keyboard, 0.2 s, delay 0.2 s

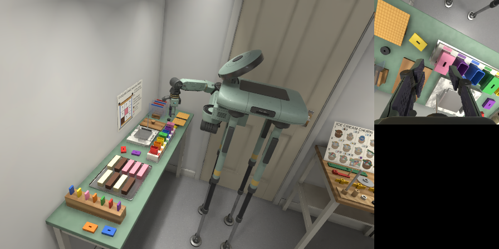R 4 789 1366, 0 100 0, 17 0 -99, 46. Base. Camera 947, 8 53 85, 99 -14 0

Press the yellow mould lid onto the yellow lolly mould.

> d5 f14 w15 q8
